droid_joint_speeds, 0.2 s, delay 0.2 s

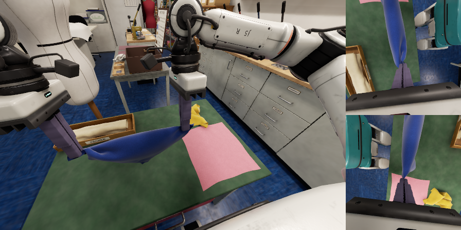R joints 105 35 -85 104 -63 104 -16, 370 -133 1026, -19 0 -98, 98 -1 -19, 2. L joints 115 42 -96 107 -59 99 156, 369 170 1028, -18 0 -98, -98 1 18, 2. Torso joints 324. Base. Head -17 43. Camera 149 -25 1298, 70 -22 -68, -30 -95 0

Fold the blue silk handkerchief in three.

[-0.01, 0.02, 0.00, 0.00, 0.02, 0.00, -0.01, 1.00, 0.00, 0.00, 0.00, 0.01, 0.00, 0.00, 0.00, 1.00, 0.000, 0.000, 0.000, 0.00, 0.00, 0.00]
